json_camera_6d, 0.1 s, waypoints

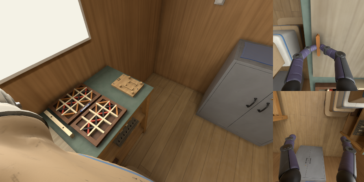R 451 274 222, 0 66 75, -85 -39 34, 126, tips 0 -74 146, 0 74 147. L -371 442 490, 0 66 75, -86 -38 34, 5, tips 0 10 146, 0 -11 146. Base. Head 31 49. Camera 691, 0 -66 -75
{"right": {"position": [0.451, 0.274, 0.222], "rotation": [-0.522, 0.641, -0.563, -0.853, -0.393, 0.343], "gripper": 0.126, "thumb": [0.000, -0.074, 0.146], "index": [0.000, 0.074, 0.147]}, "left": {"position": [-0.371, 0.442, 0.490], "rotation": [-0.510, 0.649, -0.564, -0.860, -0.385, 0.335], "gripper": 0.005, "thumb": [0.000, 0.010, 0.146], "index": [0.000, -0.011, 0.146]}, "base": [0.000, 0.000, 0.000], "head": [0.549, 0.851]}

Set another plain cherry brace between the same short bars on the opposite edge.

{"right": {"position": [0.451, 0.273, 0.222], "rotation": [-0.522, 0.642, -0.562, -0.853, -0.393, 0.343], "gripper": 0.126, "thumb": [0.000, -0.074, 0.146], "index": [0.000, 0.074, 0.147]}, "left": {"position": [-0.371, 0.438, 0.486], "rotation": [-0.510, 0.649, -0.564, -0.860, -0.385, 0.336], "gripper": 0.000, "thumb": [0.000, -0.018, 0.128], "index": [0.000, 0.030, 0.117]}, "base": [0.000, 0.000, -0.001], "head": [0.538, 0.851]}
